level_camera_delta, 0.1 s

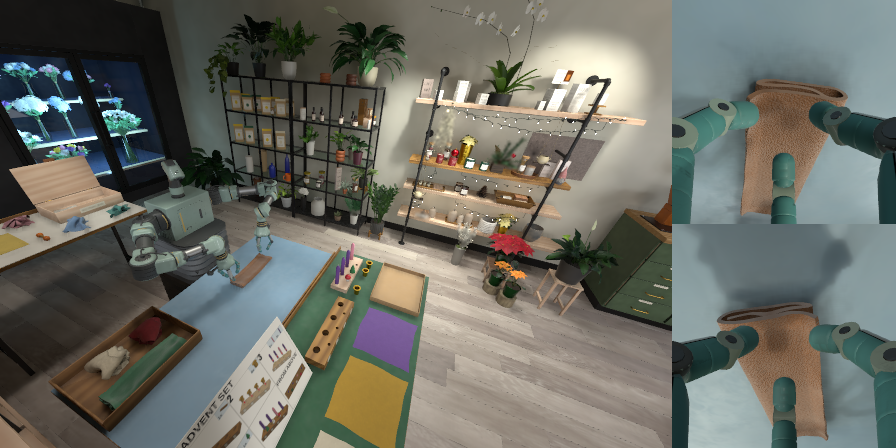R -499 968 1012, 14 98 16, -48 -7 87, 42, tips 0 -29 146, 25 14 147, -25 15 146. L -399 967 1264, 0 98 -21, 95 7 31, 41, tips 0 29 147, 25 -14 147, -25 -15 146. Base. Camera 1039, 3 51 86, 100 -6 0

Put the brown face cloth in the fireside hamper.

R507506493508483501500t500500500i499500500m500500500 L511506501495517505501t500499500i500500500m500500500
